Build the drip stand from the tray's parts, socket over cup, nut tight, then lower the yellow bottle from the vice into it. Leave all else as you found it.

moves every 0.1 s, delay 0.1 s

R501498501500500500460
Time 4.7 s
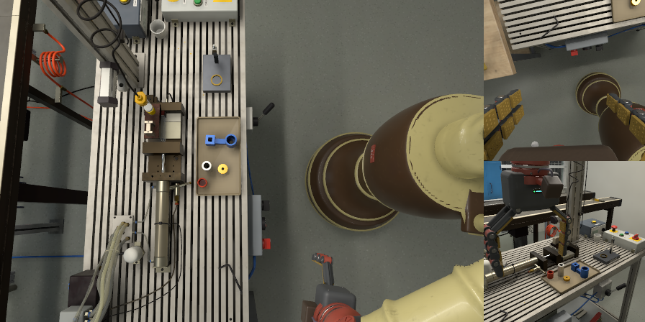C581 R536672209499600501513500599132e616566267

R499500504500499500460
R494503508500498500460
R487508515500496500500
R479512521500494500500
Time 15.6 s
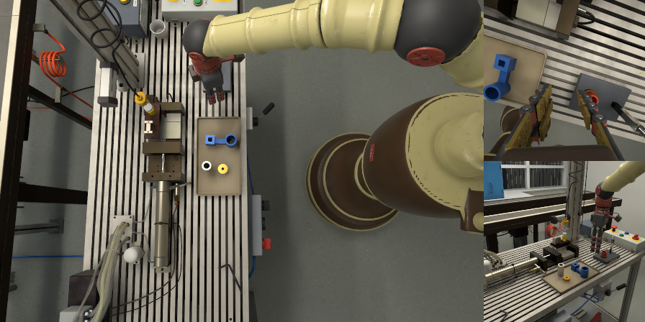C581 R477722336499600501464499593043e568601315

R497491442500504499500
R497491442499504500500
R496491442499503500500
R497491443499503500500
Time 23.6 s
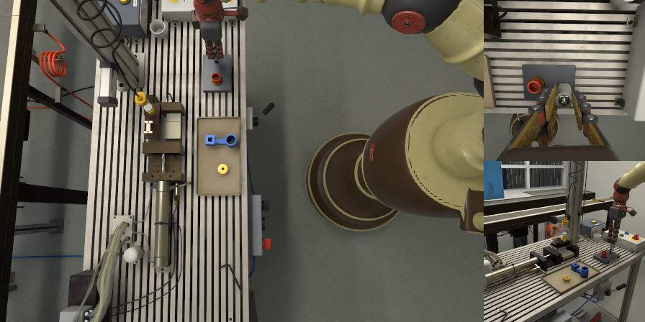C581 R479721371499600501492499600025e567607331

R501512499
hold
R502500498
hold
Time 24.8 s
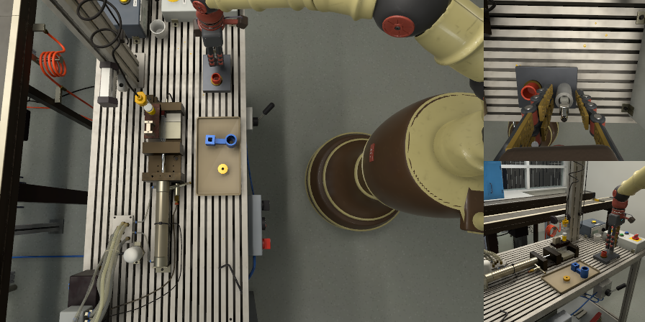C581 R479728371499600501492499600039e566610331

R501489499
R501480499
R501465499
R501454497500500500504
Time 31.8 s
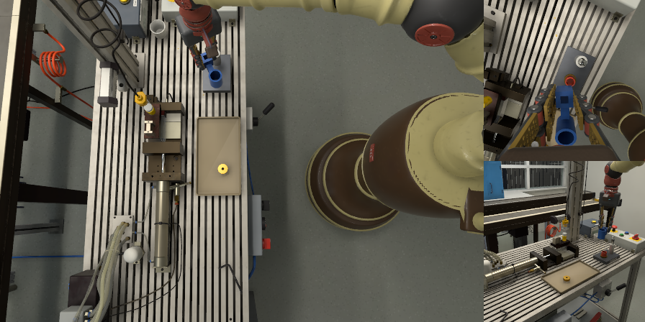C581 R474700356499600500591501540028e570598322

R501495530501519500500
R501494528501518500500
R501496525500516500500
R501500517500512501500
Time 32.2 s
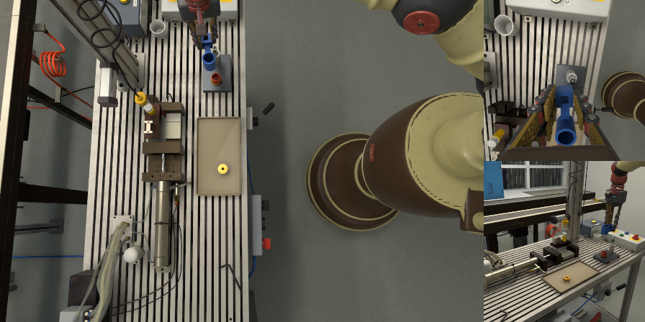C581 R474699369499600501599500514028e569601328

R501504510500507500500
hold
R501499500
hold
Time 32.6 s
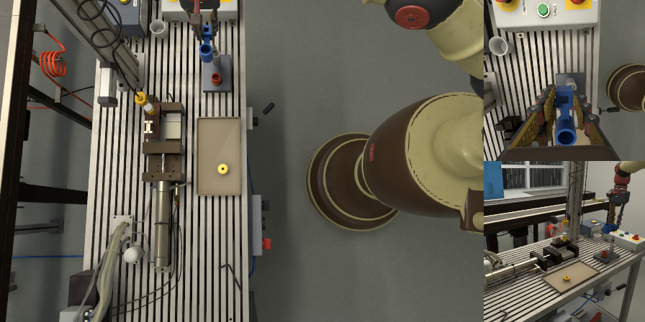C581 R474700374500600501600500502028e568604331

R502498499500500501500
hold
hold
hold
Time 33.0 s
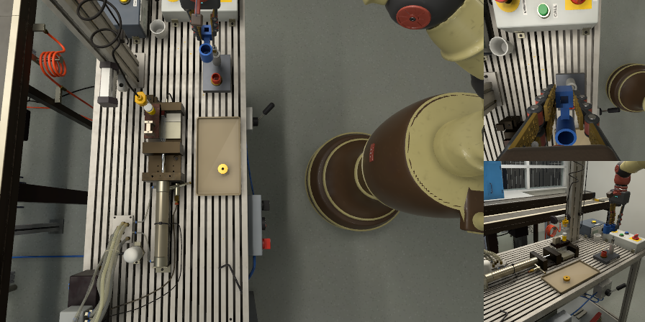C581 R474700374499600501600501502028e569604331

hold
R501497497
R501497496
hold
hold
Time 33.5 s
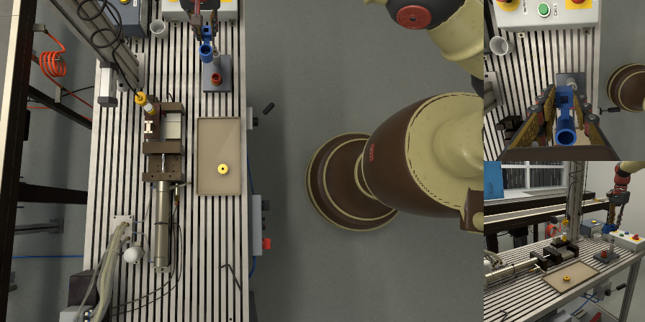C581 R474700374499600501600501502028e569604331

hold
R506501495500500499500
R511503492
R513505491501499499500
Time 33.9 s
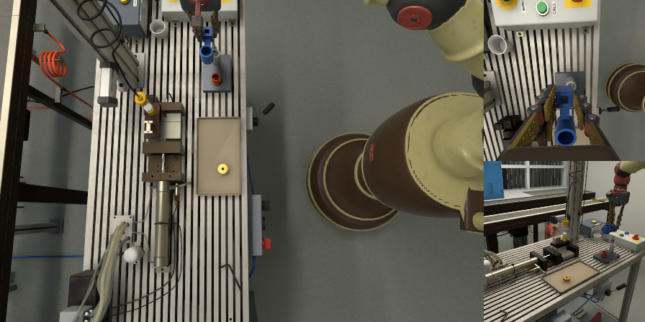C581 R475701373500600501600500502028e569603331

R511505492
R506507495
R503508497
R501510499
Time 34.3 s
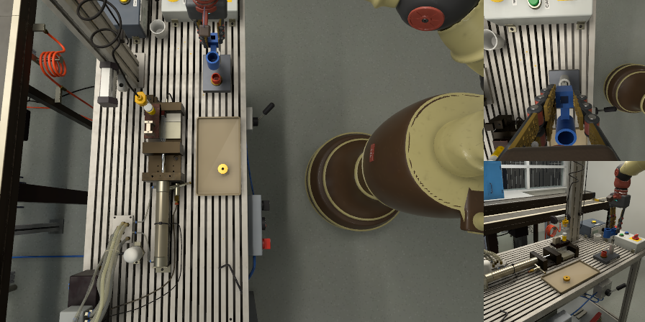C581 R479704370500600502600500503028e571601329

R501511499
R502510499
R502509499
R501508499
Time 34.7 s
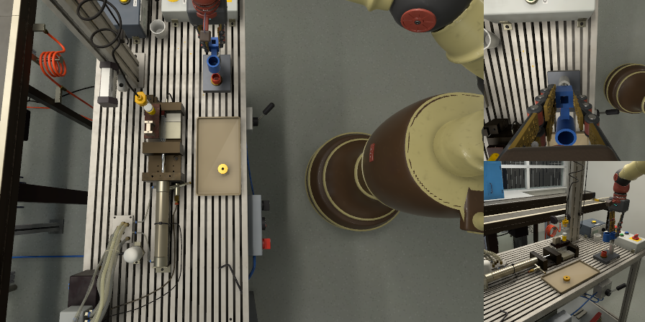C581 R479710370500600501600499503028e570603329

R501509499
R501510499
R502511499
R501511499
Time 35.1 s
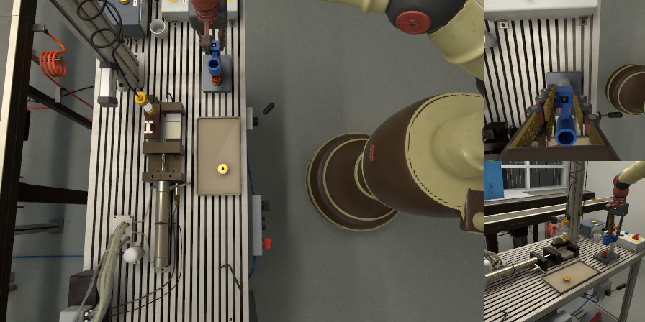C581 R478714370500600502600500503028e569605330

R501510499
R501505499
R502500499
R502498499
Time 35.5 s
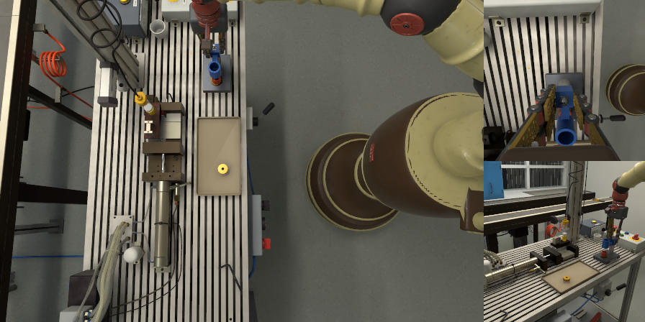C581 R478718370500600502600500503028e568607330

hold
R501498499500500500515
R501498499500500500513
hold
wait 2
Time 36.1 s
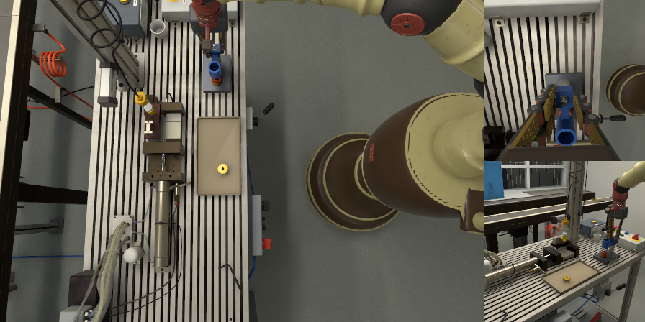C581 R478718370500600502600500503029e568606330

hold
hold
hold
R502497499
R502490499
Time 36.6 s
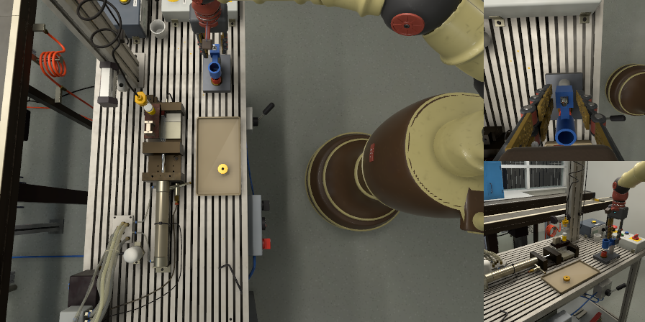C581 R478718370500600502600500503041e568606330

R501480498500500501504
R501468492500497501500
R503463484499493501500
R503472472500487500500
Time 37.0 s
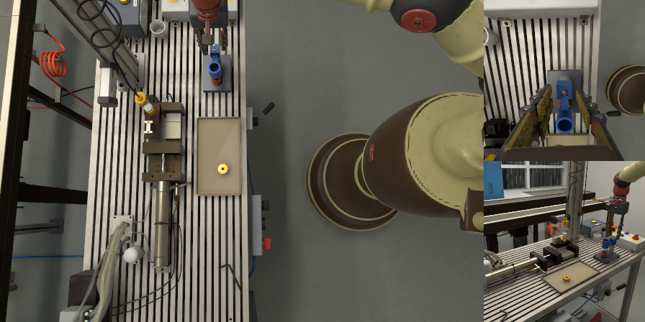C581 R479710369499600501600501506044e570603329

R504486463500482500500
R504497458500480499500
R503499458500480499500
R504502458500480500500
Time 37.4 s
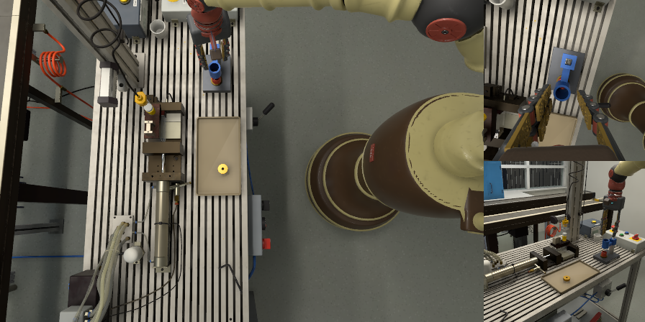C581 R480705354499600501595501530045e573596322

R505504459500480500500
R505505460500480500500
R504507459500480500500
R504511459499480500500
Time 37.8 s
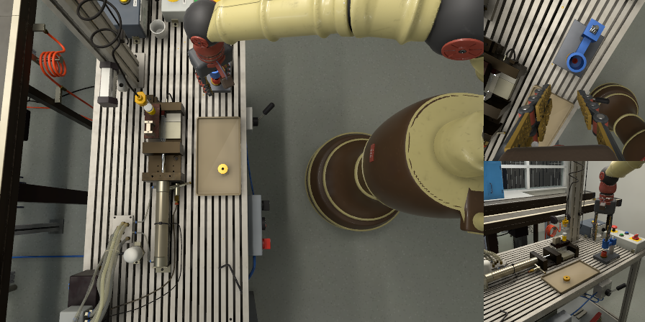C581 R481707337499600502583500556045e575592314

R504513459499480499500
R503512460500480500500
R503511460500480500500
R505512460500480500500
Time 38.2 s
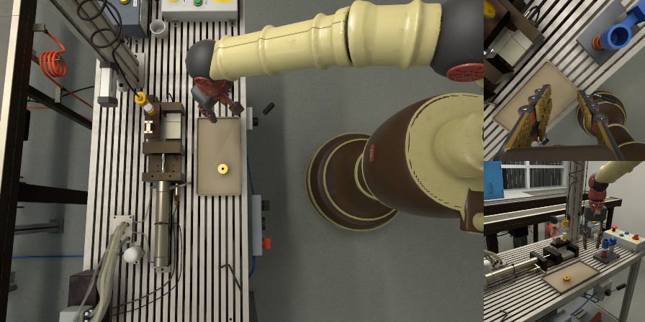C581 R482713320499600502563499578045e574592306

R505513460499480500500
R504512460499480500500
R504512460500480500500
R505513460500480500500
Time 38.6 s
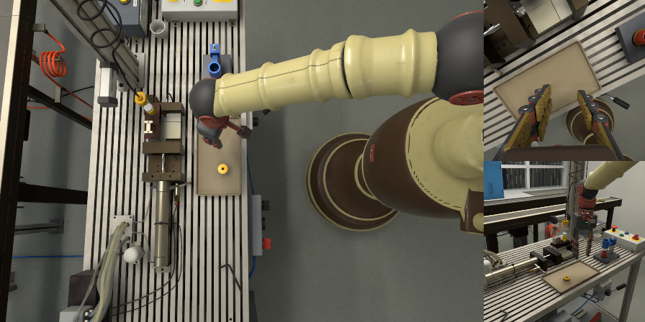C581 R483718305499600501542499591045e573593298

R505513461499480500500
R504511464499482500500
R503510469499484500500
R502511480500489500500
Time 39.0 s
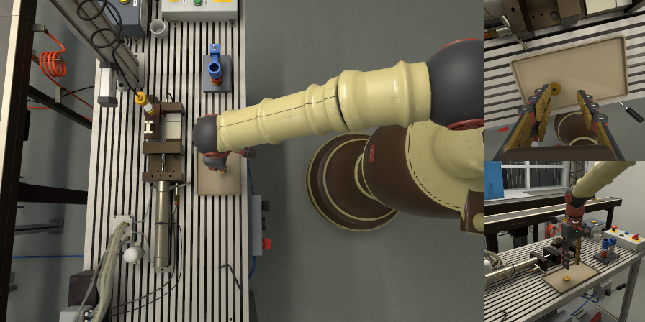C581 R484724287499600501512499599045e572594291

R502512490500494500500
R501508497
Re493502499
hold
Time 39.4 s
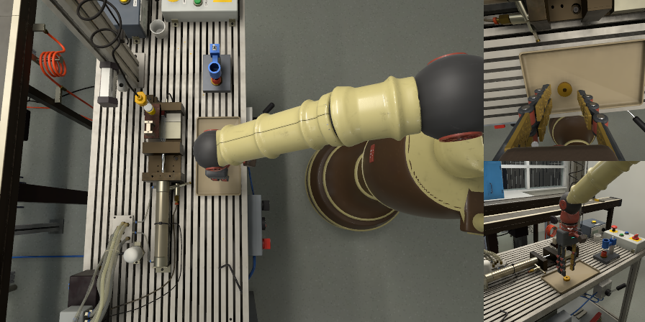C581 R484729283500600502504498600045e570597288

R502498501
hold
R502501501499498500500
R501503501500495500500
R502508501500491500500
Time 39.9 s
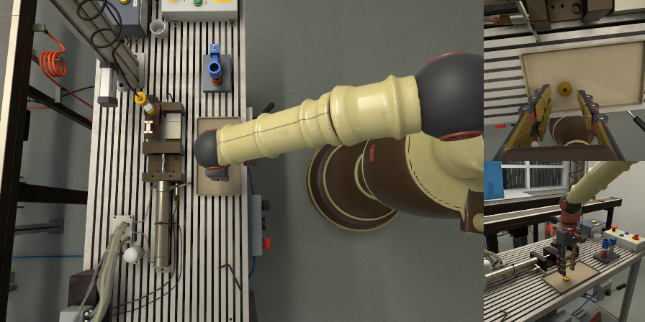C581 R484729283499600501503499600045e570597288

R501511500500488501500
R502513501500488501500
R502513501500491500460
R502512501500495500460
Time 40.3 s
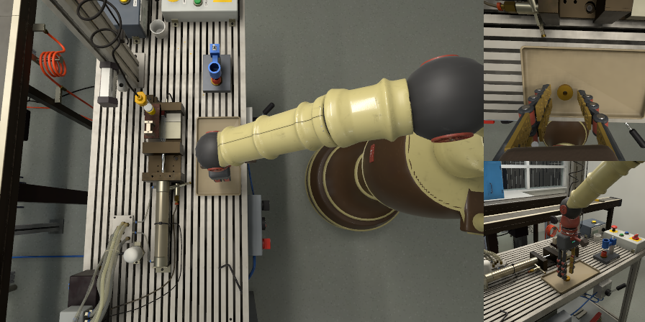C581 R484734283499600501488499599045e568599287

R501511501500498500460
R501505500
hold
R501498501500500501460
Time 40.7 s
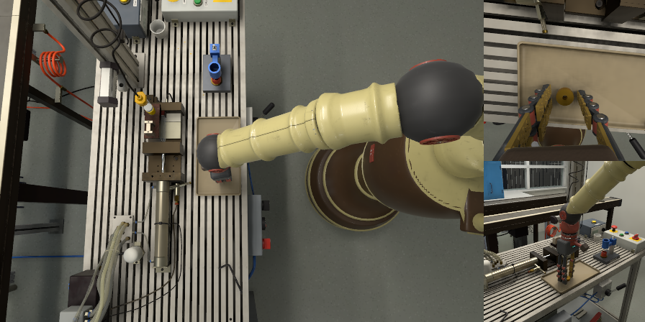C581 R485739283499600501484499599043e566602287

R501498501500500500463
hold
hold
hold
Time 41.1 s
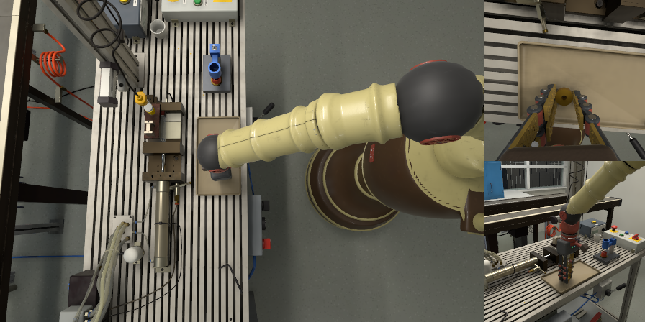C581 R485739283499600501484499599028e566602287

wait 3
R501498502
R501498503
hold
hold
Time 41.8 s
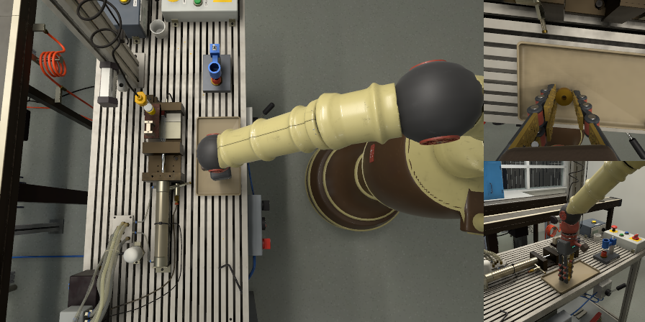C581 R484739283499600501484499599028e566602287

hold
R502491501
R502482502
R501471509499497501500
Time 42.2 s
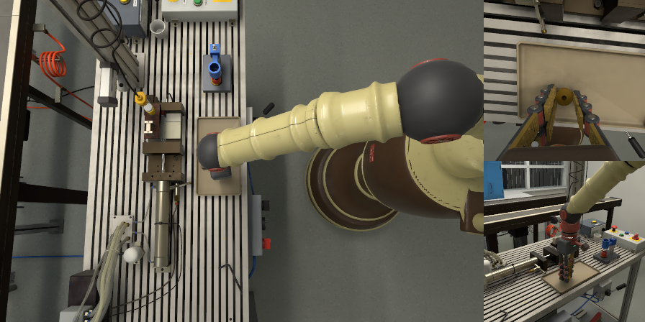C581 R485737283499600501484499599028e567601288

R500466518499493500500
R499468530500488500500
R497475538500484500500
R497481544500481500500
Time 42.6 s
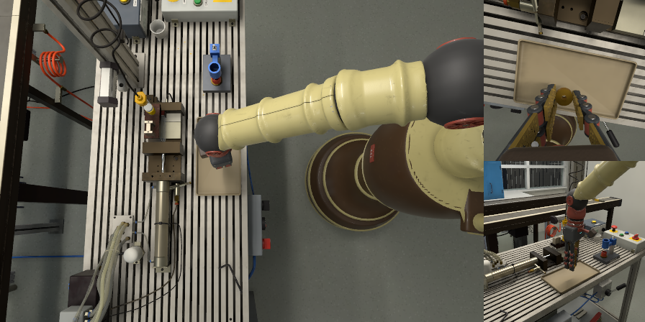C581 R484725292499600501471499596028e571595291

R497481545501481500500
R498480544501481500500
R498480544501481500500
R498481544501481500500
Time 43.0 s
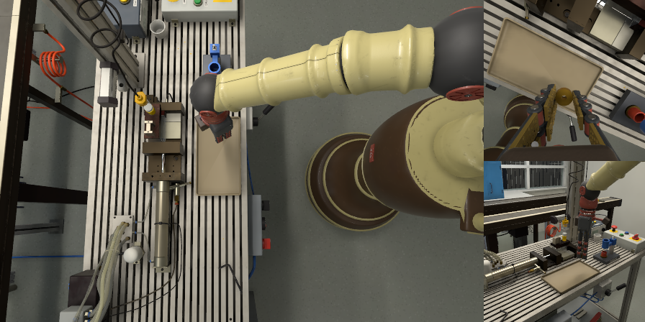C581 R483718310499600500447499584028e573592300

R498481544501481500500
R497481544500482500500
R497481545500482500500
R498482545501481500500
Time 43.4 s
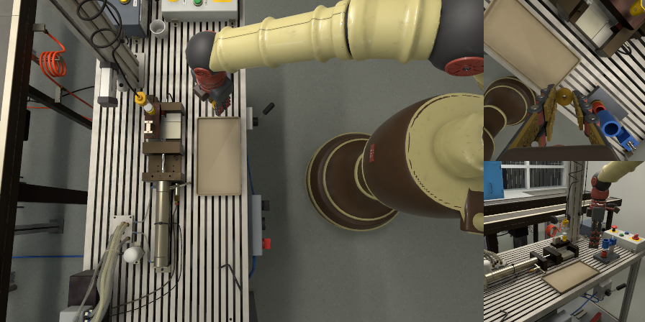C581 R481710328499600500426499567028e574592308

R498483544501481500500
R498484544501481500500
R498486544500481500500
R498489544500481500500
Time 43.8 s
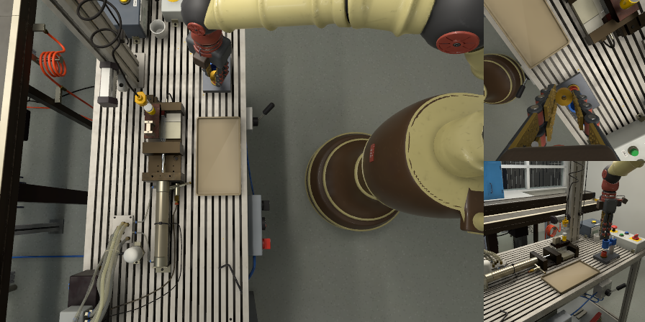C581 R480704346499600501411499545028e574593316

R497490543501482501500
R498492538501484501500
R498492532501486501500
R500498521501490500500
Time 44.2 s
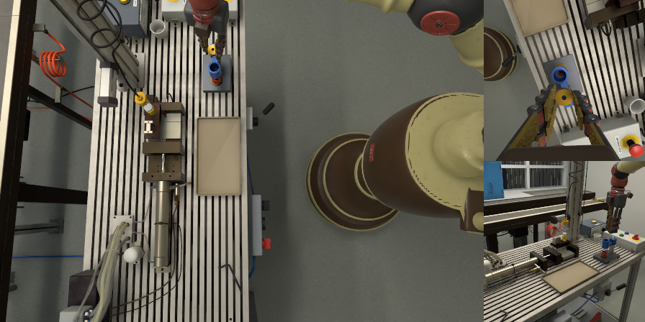C581 R478701363499600500402499521028e573597325

R501503511501494500500
R501503504
hold
hold
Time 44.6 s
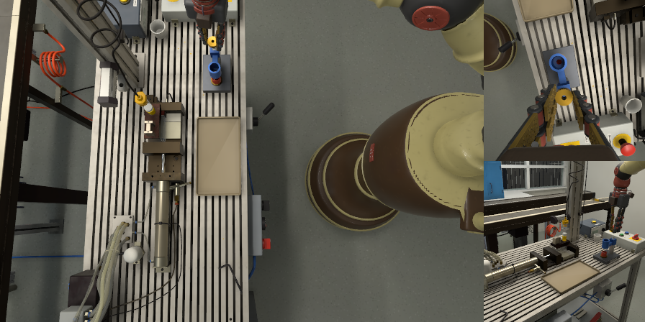C581 R478702368499600501401499514028e571599328

hold
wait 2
R501498498
R501498497
hold
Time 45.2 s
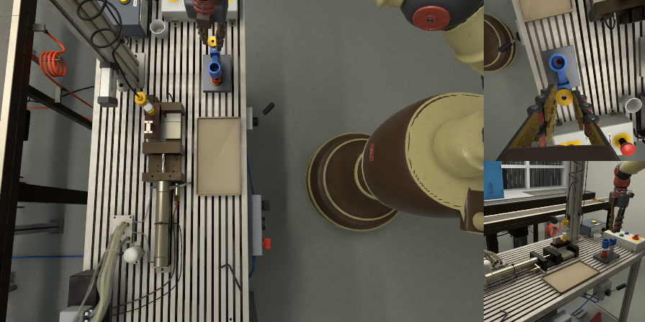C581 R478702368499600501401499514028e572599328

hold
hold
R501501503
R502504506
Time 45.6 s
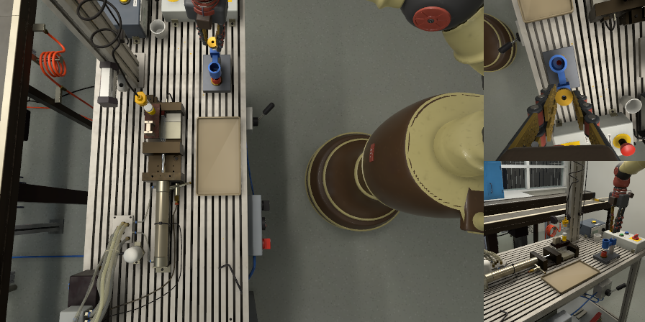C581 R478702368499600501401499514028e572599327

R502506506
R502506505
R502506502
R502506500
